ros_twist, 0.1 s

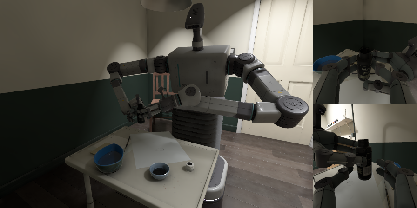R 568 -128 124, 76 65 0, 65 -76 0, 53, tips 0 -36 145, 12 35 147, -12 35 147. L 569 -120 153, 44 -84 -33, -89 -46 -2, 26, tips 0 21 145, 12 -23 147, -12 -23 147. Camera 1128 276 380, -84 -48 -27, -49 87 -1

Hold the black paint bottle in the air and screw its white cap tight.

right_twist: {linear: {x: 0.000, y: 0.000, z: 0.000}, angular: {x: 0.00, y: 0.00, z: 0.00}}
right_gripper: {position: 0.053}
right_thumb: {thumb_x: 0.000, thumb_y: 0.000, thumb_z: 0.000}
right_index: {index_x: 0.000, index_y: 0.000, index_z: 0.000}
right_middle: {middle_x: 0.000, middle_y: 0.000, middle_z: 0.000}
left_twist: {linear: {x: 0.000, y: 0.000, z: 0.000}, angular: {x: 0.00, y: 0.00, z: 0.00}}
left_gripper: {position: 0.012}
left_thumb: {thumb_x: 0.000, thumb_y: 0.000, thumb_z: 0.000}
left_index: {index_x: 0.000, index_y: 0.000, index_z: 0.000}
left_middle: {middle_x: 0.000, middle_y: 0.000, middle_z: 0.000}
